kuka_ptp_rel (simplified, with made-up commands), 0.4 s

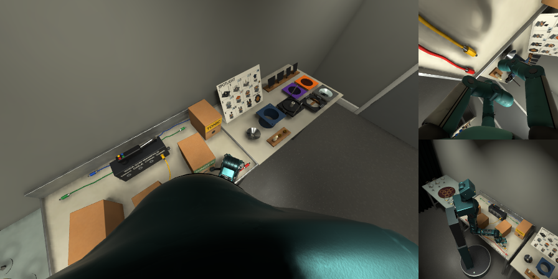R joints 35 -8 114 0 -101 7, 370 -215 942, 53 -46 -71, 53 -47 70, 40, tips 0 30 107, 24 14 152, -24 14 153. Torso joints 827. Base. Camera 97 -14 1706, 50 -10 -86, -20 -98 0

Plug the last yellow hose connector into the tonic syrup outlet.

PTP_REL {A1 0.42, A2 0.42, A3 -3.87, A4 -0.33, A5 3.56, A6 2.34}
